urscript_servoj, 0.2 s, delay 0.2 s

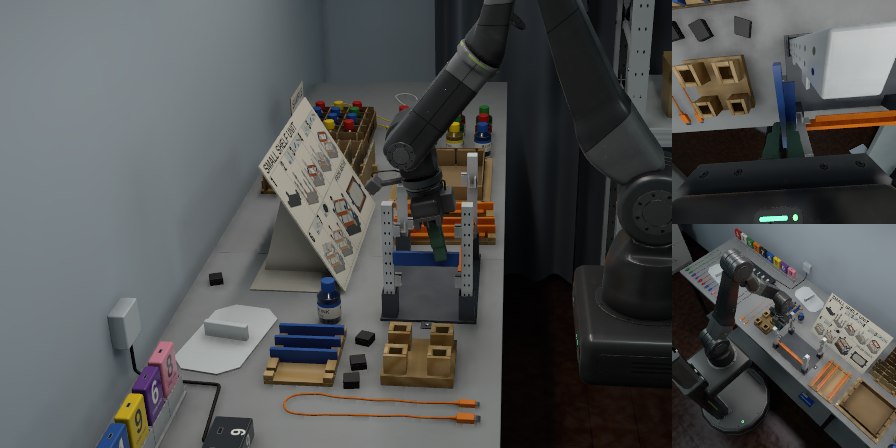R joints 5 36 106 -1 50 -5, 401 -101 151, -21 0 -98, 1 -100 0, 7. Torso joints 526. Base. Camera 283 1454 936, 17 -89 -42, -98 -17 -5
servoj([0.0906, 0.6257, 1.8542, -0.0226, 0.8688, -0.0853])
rq_move(239)
set_torso([0.526])
set_base([0.000, 0.000, 0.0000])

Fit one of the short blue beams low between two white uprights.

servoj([0.1031, 0.6711, 1.8585, -0.0342, 0.8183, -0.0891])
rq_move(255)
set_base([0.000, 0.000, 0.0005])
